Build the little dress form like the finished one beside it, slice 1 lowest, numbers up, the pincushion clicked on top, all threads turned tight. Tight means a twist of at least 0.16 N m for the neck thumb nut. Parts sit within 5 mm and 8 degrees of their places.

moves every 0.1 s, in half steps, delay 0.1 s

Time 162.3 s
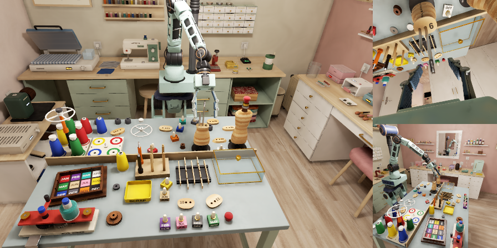C535 R527640474505578438600500508081e490539585

R501498498
hold
hold
B503498500
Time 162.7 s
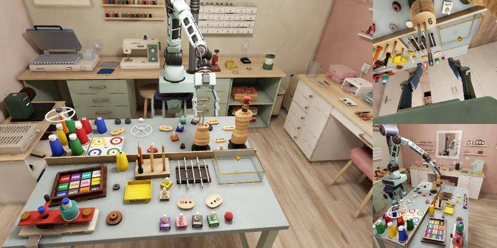C535 R527638473505578437600500508081e489539584

B510493500
B519485500
B527477500
B533472500
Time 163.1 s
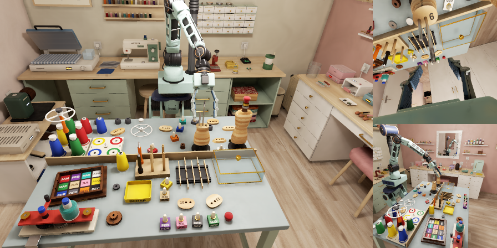C535 R525638469505577437600500508081e487539580

R498500499 B536470500
B537470500
B534472500
B529476500
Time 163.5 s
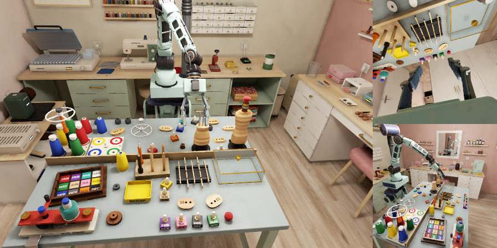C535 R513638452505578437600500508081e475539564

B522482500
B512491500
hold
hold
